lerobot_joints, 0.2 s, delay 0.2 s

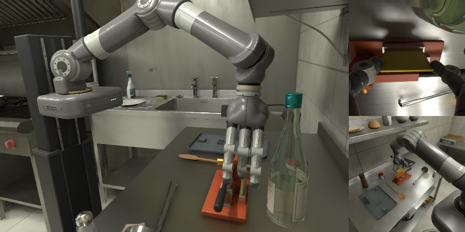R joints -22 60 -37 70 8 71 44, 741 -13 104, -1 -13 -99, 21 -97 12, 73, tips 0 -50 176, 30 95 176, 0 47 177, -30 94 176. Torso joints 884. Camera 902 -577 389, -53 81 -25, 84 53 -5
{"j1.pos": -22.2, "j2.pos": 59.7, "j3.pos": -37.1, "j4.pos": 70.0, "j5.pos": 8.5, "j6.pos": 70.8, "j7.pos": 44.3, "grip.pos": 48, "thumb_x.pos": 0.0, "thumb_y.pos": -49.8, "thumb_z.pos": 175.5, "index_x.pos": 30.3, "index_y.pos": 94.7, "index_z.pos": 175.7, "middle_x.pos": 0.0, "middle_y.pos": 46.8, "middle_z.pos": 177.4, "ring_x.pos": -30.3, "ring_y.pos": 94.0, "ring_z.pos": 175.9, "t1.pos": 883.7}

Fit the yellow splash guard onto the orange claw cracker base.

{"j1.pos": -21.0, "j2.pos": 61.1, "j3.pos": -36.3, "j4.pos": 68.3, "j5.pos": 8.5, "j6.pos": 71.9, "j7.pos": 43.6, "grip.pos": 39, "thumb_x.pos": 0.0, "thumb_y.pos": -18.8, "thumb_z.pos": 168.7, "index_x.pos": 30.3, "index_y.pos": 94.8, "index_z.pos": 175.6, "middle_x.pos": 0.0, "middle_y.pos": 2.5, "middle_z.pos": 164.5, "ring_x.pos": -30.3, "ring_y.pos": 94.1, "ring_z.pos": 175.8, "t1.pos": 883.7}
